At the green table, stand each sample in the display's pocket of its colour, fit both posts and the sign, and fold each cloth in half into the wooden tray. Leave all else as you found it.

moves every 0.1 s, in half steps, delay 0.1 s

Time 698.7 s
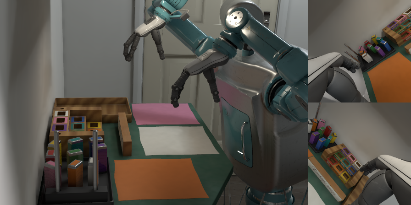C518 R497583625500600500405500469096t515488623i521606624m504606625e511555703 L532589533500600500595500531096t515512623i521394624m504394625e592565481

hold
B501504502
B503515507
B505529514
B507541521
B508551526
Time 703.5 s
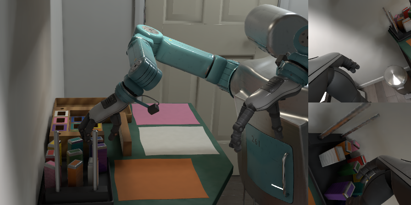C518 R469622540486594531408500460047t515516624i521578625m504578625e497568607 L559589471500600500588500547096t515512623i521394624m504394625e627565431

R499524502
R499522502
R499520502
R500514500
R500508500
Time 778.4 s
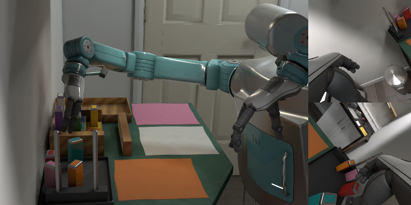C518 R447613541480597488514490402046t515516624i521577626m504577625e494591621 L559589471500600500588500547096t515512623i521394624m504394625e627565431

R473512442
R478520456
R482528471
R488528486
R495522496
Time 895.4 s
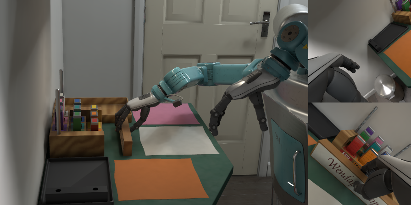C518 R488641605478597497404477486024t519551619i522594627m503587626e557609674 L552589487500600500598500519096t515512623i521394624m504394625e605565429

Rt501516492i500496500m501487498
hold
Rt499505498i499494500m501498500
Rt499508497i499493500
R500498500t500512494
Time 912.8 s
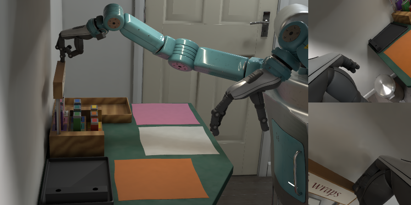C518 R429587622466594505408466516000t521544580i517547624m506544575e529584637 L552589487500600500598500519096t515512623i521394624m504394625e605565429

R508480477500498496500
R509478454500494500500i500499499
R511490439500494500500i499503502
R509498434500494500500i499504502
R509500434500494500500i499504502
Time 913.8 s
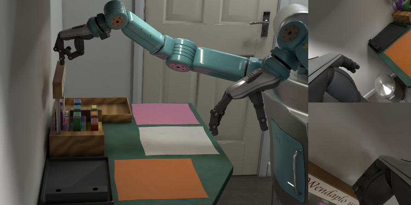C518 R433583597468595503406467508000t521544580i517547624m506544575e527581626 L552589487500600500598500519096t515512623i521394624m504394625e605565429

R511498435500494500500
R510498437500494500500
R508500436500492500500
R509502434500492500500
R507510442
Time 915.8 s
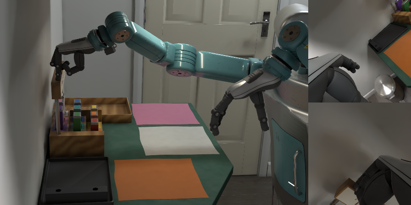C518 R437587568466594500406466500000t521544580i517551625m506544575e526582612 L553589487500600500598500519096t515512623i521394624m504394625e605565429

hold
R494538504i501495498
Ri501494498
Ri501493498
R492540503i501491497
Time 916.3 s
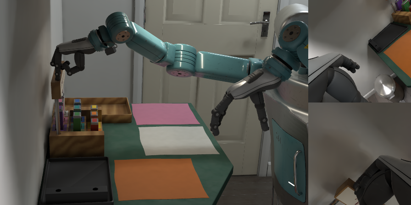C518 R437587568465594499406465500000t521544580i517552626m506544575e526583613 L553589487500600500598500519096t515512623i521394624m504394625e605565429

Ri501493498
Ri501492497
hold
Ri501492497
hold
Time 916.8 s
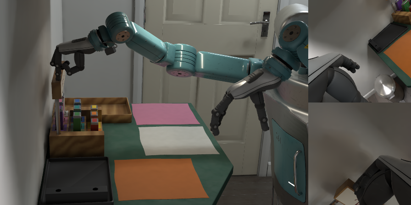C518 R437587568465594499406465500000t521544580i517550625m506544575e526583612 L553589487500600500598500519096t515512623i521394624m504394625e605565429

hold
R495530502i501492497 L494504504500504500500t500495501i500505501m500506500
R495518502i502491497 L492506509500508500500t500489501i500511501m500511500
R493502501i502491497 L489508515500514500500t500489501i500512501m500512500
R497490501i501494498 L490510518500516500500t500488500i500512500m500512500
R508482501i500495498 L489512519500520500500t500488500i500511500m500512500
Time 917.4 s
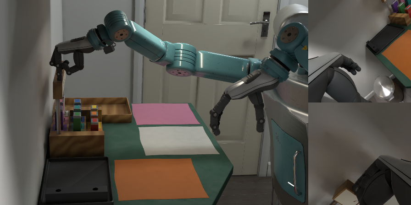C518 R437587568467594500406467500000t521544580i518544623m506544575e526581611 L551590489500600500599500514083t515502624i521405626m504404625e604565429

R521478502i499500500 L491512522500522500500t500488500i500511500m500512500
R531478505500498500500i500502501 L489514526500524500500t500496500i500501500m500501500
R539480501501492498500i500503501 L488516528501524498500t500490500i500505500m500502500
R543490492502484496500i500503501 L488516528500524500500t500497500i500503500m500503500
R543502486502476494500 L489516526500524500500t500496500m500503500
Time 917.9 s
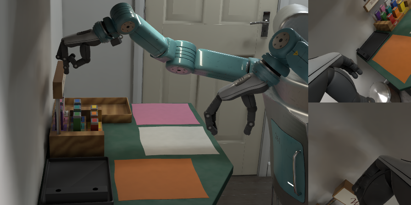C518 R443581569468595500405468497000t521544580i518545623m506544575e526580615 L549593495500600500600500493059t515489624i521416626m504414625e601567429

R539510480503472493500 L489516526500526500500t500489499i500508499m500507499
R535514480503470493500 L487516525502526501500t500499500i500501500m500501500
R533516479503470493500 L489516526502524501500t500503500i500499500m500501500
R533516479503470493500 L488514528500524500500
R531514479505470493500 L488514528500524500500e483500508
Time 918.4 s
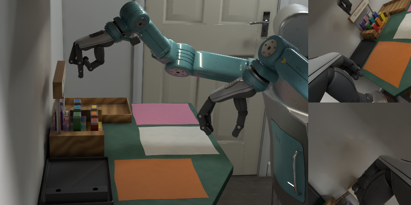C518 R453583564473596495408473473000t521544580i518545624m506544575e526584620 L546597502500600500596500471047t515483624i521421625m504420625e597569430

R531516479505470493500 L489516526500524500500
R533516479503470493500e502508512 L489516526500524500500
R533516479503470493500 L488516528500526500500
R533516479503470493500 L488514528502526501500
R534516477503470493500 L489516526503524499500
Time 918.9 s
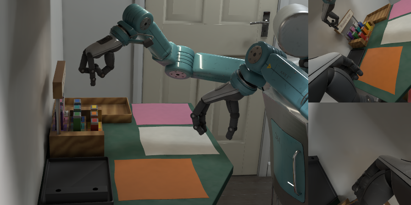C518 R462587558480598493417479448000t521544580i518545624m506544575e526587623 L543601510500600499586500450052t515486624i521420625m504420625e591570432

R532516477503472493500 L489516526500524500500
R531518479502472494500 L489514526500524500500
R531520479504470495500 L489514526500524500500
R528522480505470493500 L489516526500526500500
R527522479505470493500 L488516528500526500500
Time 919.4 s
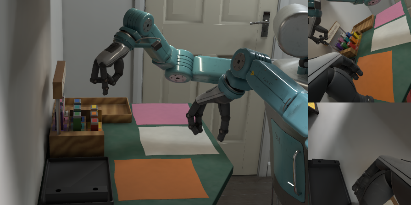C518 R471592552488599492434486427000t521544580i518545624m506544575e525590622 L540605517500600500573500431052t515487624i521420625m504420625e585573435

R527524479502470494500 L488516528500524500500
R527528479502470494500 L488516528500524500500
R527532479504470495500 L488518528502524501500
R524534480506470496500 L488518528502524501500
R521536481505470498500 L488520528500524500500
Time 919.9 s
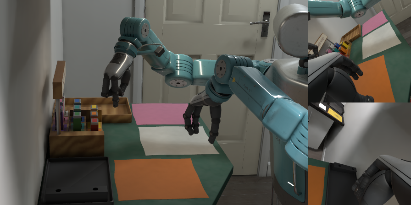C518 R479599546495600493456491411000t521544580i518545624m506544575e525594619 L537609524500600500555500416052t515487624i521420625m504420625e577577439

R519540480503470497500 L489522530500526500500e473508523
R518544479503470497500 L487524529500526500500
R517548481505470498500 L487526531500524500500
R515550480505472498500 L488530532500524500500
R514552482504472500500 L488530532500522500500
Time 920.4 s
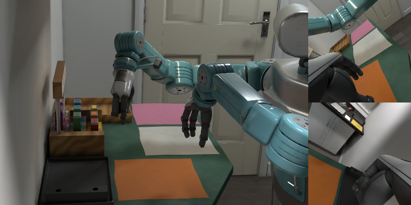C518 R484610541498600496483496402000t521544580i518545624m506544575e525598615 L533615532500600500534500406052t515487624i521420625m504420625e570580445

R514552482504470500500 L489530530500520500500
R512546483503474499500 L491526527500518500500
R508540486503478499500 L492522523502516501500
R508528491503484499500 L495518517502512501500
R505518493503490499500 L495514511500508500500
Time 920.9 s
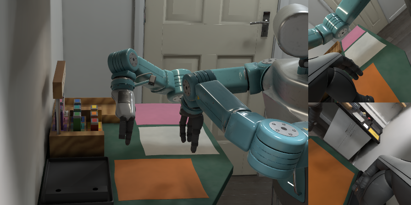C518 R487623537499600499507499400000t521544580i518545624m506544575e526603609 L531622540500600500516500401052t515487624i521420625m504420625e563586452

R502510496 L498508506
R501504498500498500500
hold
hold
Ri499502501
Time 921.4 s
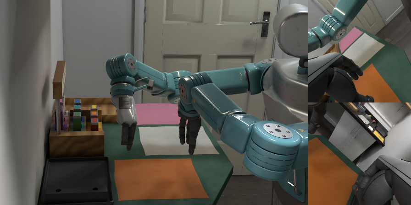C518 R488625536500600500512500401000t521544580i518545624m506544575e526604608 L530624541500600500513500401052t515487624i521420625m504420625e562587454

Rt499500507i498510503m500500503
Rt498493528i498527505m499502520
Rt496469542i500547502m498522541
Rt495451535i502545499m498555545
Rt496452516i504531497m499553529
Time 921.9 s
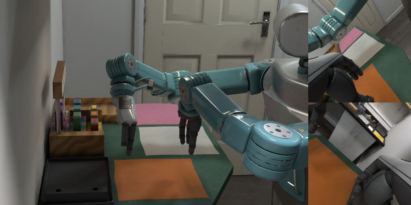C518 R488625536500600500512500401022t518529616i516578629m505553607e526604608 L530624541500600500513500401052t515487624i521420625m504420625e562587454

Rt498472502i502520496m500536509
Rt499487498i503510498m500518500
hold
Rt500497499
hold
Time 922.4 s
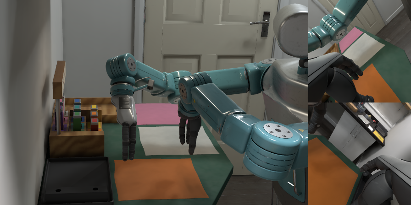C518 R488625536500600500512500401096t515489623i521605624m504605626e526604608 L530624541500600500513500401052t515487624i521420625m504420625e562587454

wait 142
R500502500t500505501i500497501m500499500 L500502500
R500504500t500512502i500488502m500494500 L500504500
R500510500t500516501i500483501m500489500 L500510500
R500514500t500513501m500489500 L500514500
R500516500t500510500i500489500m500489500 L500518500
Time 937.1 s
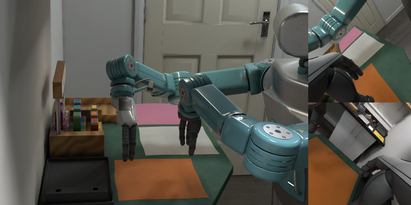C518 R488627536500600500512500401078t515501625i521591625m504598626e526604608 L530626541500600500513500401052t515487624i521420625m504420625e562588454

R500518500t500510500i500495500m500488500 L500520500
R500522500t500504500i500494500m500488500 L500524500
R500526500t500503500i500495500m500495500 L500526500
R500526500t500503500m500495500 L500528500499502502500
R500526500t500504500m500499500e501510509 L500528500e501508498
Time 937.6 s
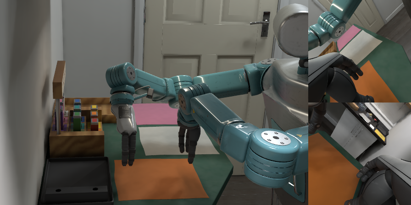C518 R488632536500600500512500401057t515510625i521581625m504583626e527608608 L530632541500600500513500401052t515487624i521420625m504420625e562591453

R500528500t500500499m500498500 L500528500e501508498
R500526500t500501500i500498500m500499500 L500528500e501512498
R500526500i501500500 L500528500e501514498
R502526501i500501500 L500526500e501512498
R502524501i500501500 L500524500
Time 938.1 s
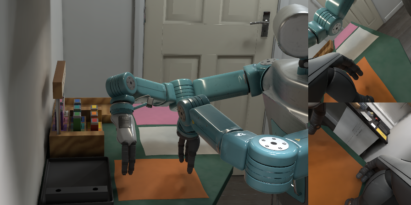C518 R488639536500600500512500401052t516513625i521580625m504581626e527611610 L530639541500600500512500401052t515487624i521420625m504420625e562594453

R500520500 L500522500
R500518500 L500518500
R500516500 L500516500
R500510500 L500512500
R500506500 L500506500
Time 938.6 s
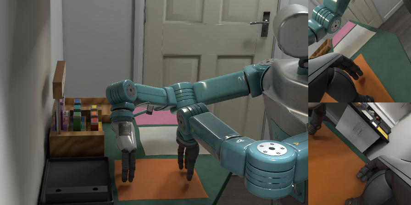C518 R488644536500600500512500401052t516513625i521580625m504581626e528614610 L530644541500600500512500401052t515487624i521420625m504420625e562597453

L500502500
hold
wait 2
R500502500 L500502500
R500506500 L500506500
R500508500 L500508500
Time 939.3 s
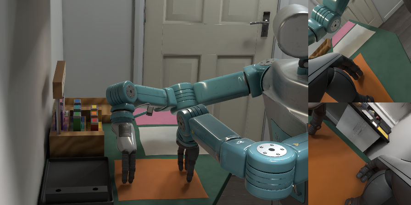C518 R488645536500600500512500401052t516513625i521580625m504581626e528614610 L530645541500600500512500401052t515487624i521420625m504420625e562597453

R500506500 L500506500
R500506500 L500506500
R500508500 L500508500
Li500499500
hold
hold
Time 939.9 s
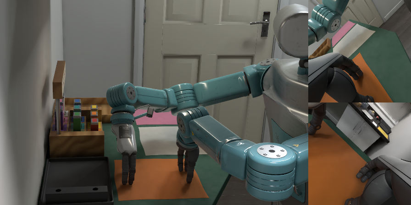C518 R488646536499600500512500401052t515513624i521580625m504581625e528615610 L530646541499600500512500401051t515487624i521420625m504420625e562598453

R499508502t499500499
Li500498500m500499500
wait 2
Rt500505500i500495500m500495500 Lt500495500i500504500m500504500
hold
Ri500495500 Li500505500m500504500
Rt500504501i500495500m500495500 Lt500495500m500504500
R499508502t500504500i500495500m500495500 Lt500495500m500504500
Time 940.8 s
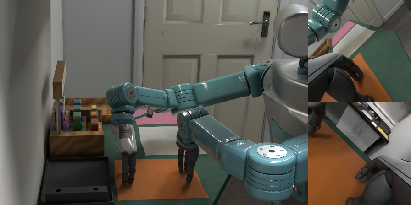C518 R488646536499600499512499401046t515516624i521577626m504578625e528615610 L530646541499600500512500401047t515485624i521421625m504424625e562598453

Ri500494500m500495500 Li500505500m500504500
Rt500505500i500494500m500495500 Lt500495500m500504500
R499510502i500494500m500495500 Lt500495500i500501500m500504500
Rt500504500i500493500m500495500 Lt500495500m500504501
R498510504t500505500i500493499m500495500 Lt500494500m500504501
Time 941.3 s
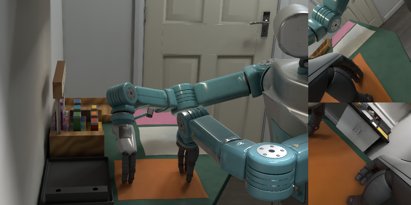C518 R488646535499600499512499401037t515520625i521573626m504571625e528615610 L530646541499600500512500401042t515483625i521421625m504430625e562598453

Rt500505500i500496499m500495500 Li500501500m500505500
Rt500505500m500495500 Lt500493500m500506500
R498508504t500505500m500495500 L499506497t500493499i500499500m500501499
Rt500505500m500494500
Rt500506500m500497500 Lt500493499
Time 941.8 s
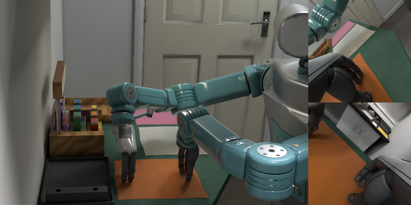C518 R488646536499600500512500401028t515525625i521569625m504566626e528615610 L530646541499600500512500401035t515477625i521421625m504433625e562598453

Rt500507499m500500499 L500506500m500499500
R499510502501500498500t500506499 Lt500496500
Rt500506499 L500508500t500497500
Rt500501500 Lt500496500
Rt501508498i500495499m500497499
R498508499t502515496i500490498m500495499 Lt500495500
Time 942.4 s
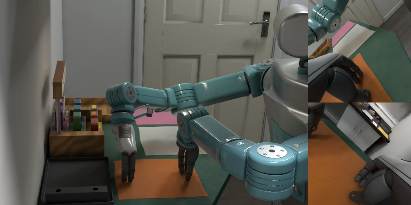C518 R488646536500600500512500401023t515529625i521569625m504565625e528615610 L530646541499600500512500401030t515472625i521421625m504432625e562598453

Rt502520493i499488497m500493498 L500506500
R501506498t502518494 Lt500495499
Rt501510496i500494498m500496499 Lt500494499
R499504502 L499506502t500494499
R500506500
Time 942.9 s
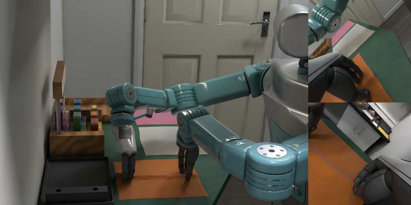C518 R488646536500600500512500401000t517545620i521560623m504558623e528615610 L530646541500600499512499401028t515470625i521421625m504432625e562598453

R500508500t500505499i500494499m500498500 Lt500495500
Rt500506498m500497499
Ri499493498 L500508500t500496500
R499510502t500507498i499493498m500497500 Lt500494499
hold
Ri500492498 L499506502t500494499
Rt500509496m500497499
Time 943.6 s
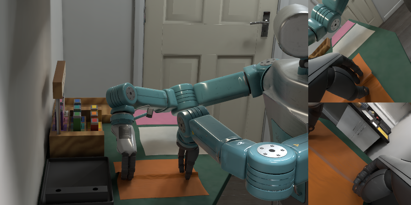C518 R488646536500600499512499401000t517546621i521558624m504555623e528615610 L530646541499600499512499401024t515465625i521421625m504432625e562598453

R499510502i500492497 Lt500494499
R499508502 Lt500493499
hold
Lt500492499
R499510502 Lt500490499
L499506502t500489498
hold
R499508502 Li500501500
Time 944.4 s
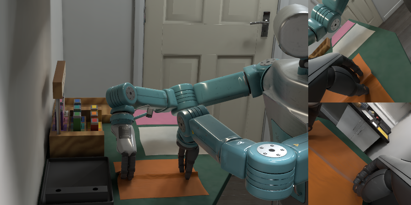C518 R488646536500600499512500401000t517547620i521558624m504553623e528615610 L530646541500600499512499401020t515462626i521421625m504432625e562598453

Lt501490496i500505499m500502499
Lt502483493i500510499m500504499
Lt503481491i500512498m500506498
R499510502t501508497 Lt502488494
L499506497i500507499m500504499
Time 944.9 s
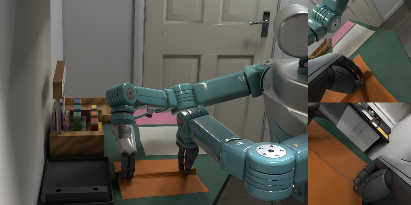C518 R488646536500600499512499401000t516547620i521558624m504553623e528615610 L530646541500600500512500401000t516445620i521428624m504435624e562598453

Lt500495498
Ri499491497m500499500 L499506497
R499508502
L499508497t500494498i500506499m500504499
R499510502t501508497m501498500
hold
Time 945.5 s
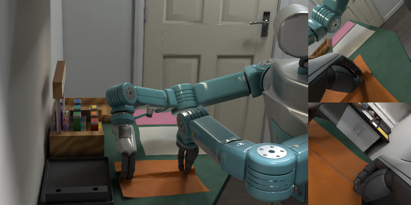C518 R488646536500600500512500401000t516547621i520558624m504553623e528615610 L530646541499600500512500401000t517443619i521430624m504436624e562598453

Rt501509497i500491497 Lt500494498i499507499
Ri500490497 L500506500t500494497
Lt500493497m500505498
Rt500508496m500498499 L498508499
hold
Rt501509496 L498506499m501505499
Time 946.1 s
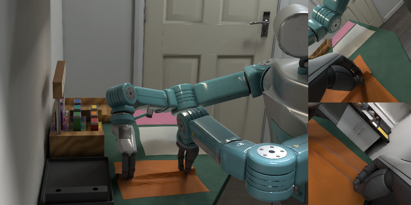C518 R488646536500600500512500401000t516548621i521556624m505551623e528615610 L530646541499600500512500401000t516442620i521430625m503437624e562598453

R498510499 Li500508498
hold
hold
Ri499492497
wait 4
R497508501
hold
hold
R497510501
hold
L500508500
hold
hold
R497506501 L500504500
R497502501 L500500500
R497496501 L500494500
R500490500 L500488500500500500500
R500484500 L500484500
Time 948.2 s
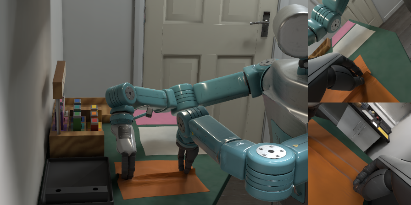C518 R488646536500600500512500401000t516548621i521556624m505551623e528615610 L530646541500600500512500401000t517442620i521430625m504437625e562598453

R500484500 L500484500
R500486500t499492504i501501501m499502502 L500486500
R500492500t499495504i501498501m499499502 L500490500
hold
Rt500499501i500495500
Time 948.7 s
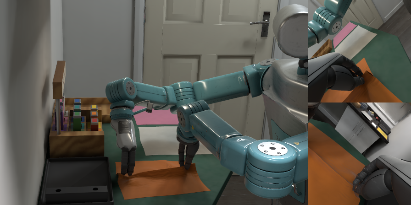C518 R488642536500600500512500401000t515545623i521557625m504552625e528613610 L530642541500600500512500401000t517442620i521430625m504437625e562596453

R500500500t500497500m500502500 L500500500
R500498500t500491500i500504500m500509501
R500494500t500486500i500513501m500514500
R501492498t500483500i500517500m500516500
R503490499t500482500i500517500m500517500
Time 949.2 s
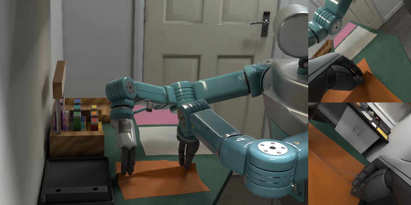C518 R488642536500600500512500401008t515536625i522559626m504558626e528613610 L530642541500600500512500401000t517442620i521430625m504437625e562596453

R503492499t500483500i500515499m500516500
R501494498m500512500
R502496496
hold
R503500499
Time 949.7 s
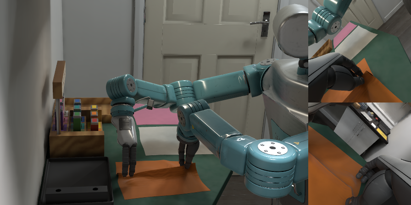C518 R489640535500600500512500401050t515515625i522579625m504580625e527612610 L530642541500600500512500401000t517442620i521430625m504437625e562596453

R503502499
R501504498
R501506498
R501508498
R500508500
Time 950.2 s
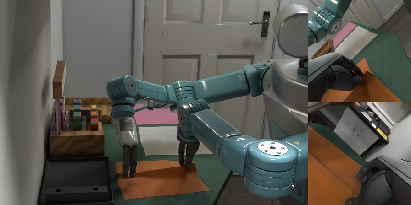C518 R489640535500600500512500401051t515514625i522580625m504580625e528613609 L530642541500600500512500401000t517442620i521430625m504437625e562596453

R500510500
R500512500
R500512500
R499512502
R499510502
